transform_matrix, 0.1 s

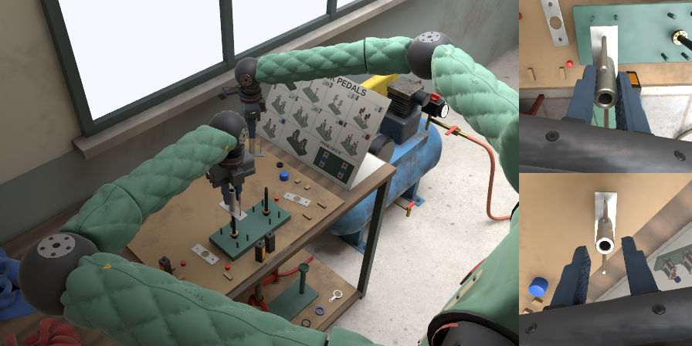R 964 -362 106, 0 0 -100, 77 -64 0, 32. L 736 -51 184, 0 0 -100, -33 -95 0, 19. Camera 86 550 1050, 51 -55 -66, -74 -67 -1
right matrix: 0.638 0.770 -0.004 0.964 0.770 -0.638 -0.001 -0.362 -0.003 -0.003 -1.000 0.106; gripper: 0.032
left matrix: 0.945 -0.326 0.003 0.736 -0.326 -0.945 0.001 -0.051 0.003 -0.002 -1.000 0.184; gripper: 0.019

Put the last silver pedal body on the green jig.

right matrix: 0.635 0.772 -0.007 0.963 0.772 -0.635 0.002 -0.362 -0.002 -0.007 -1.000 0.082
left matrix: 0.946 -0.326 0.003 0.737 -0.326 -0.946 0.001 -0.051 0.003 -0.003 -1.000 0.175; gripper: 0.000
